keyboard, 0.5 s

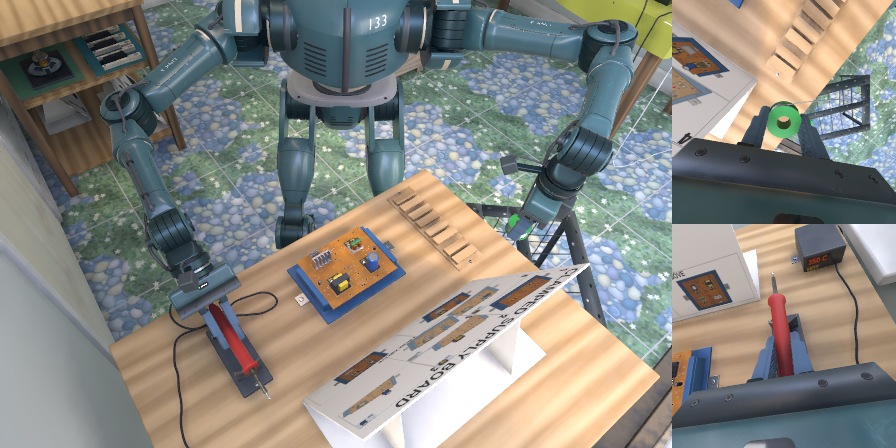R -171 778 341, 45 67 -60, -81 2 -59, 19. L 355 708 537, -14 99 7, 53 1 85, 40. Base. Camera 852, 1 80 60, 100 -1 0

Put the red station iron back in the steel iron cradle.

R> f14 k2 x9 L> d35 f56 s48 k1 q21 l1 x5
